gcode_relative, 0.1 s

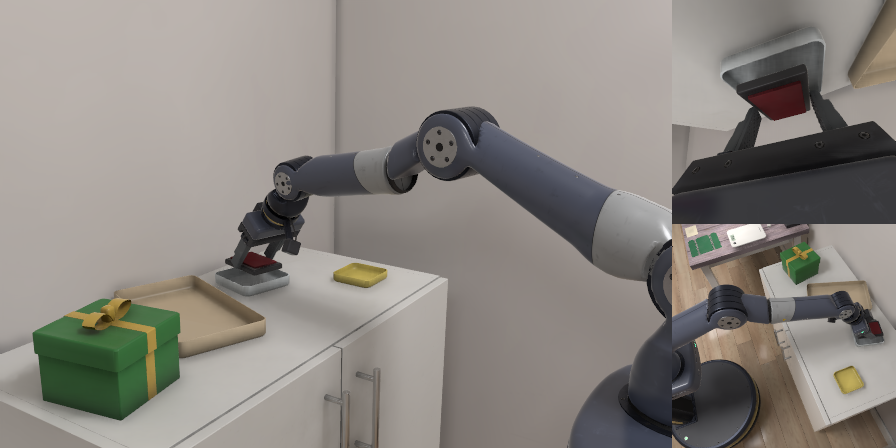R 855 -145 58, 59 -16 -79, 26 97 0, 67. Camera -10 902 494, 52 -81 -26, -84 -55 1

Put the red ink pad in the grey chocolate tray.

G91 G1 X0.5 Y-0.1 Z-0.1 A0.0 B0.0 C0.0 S57.2
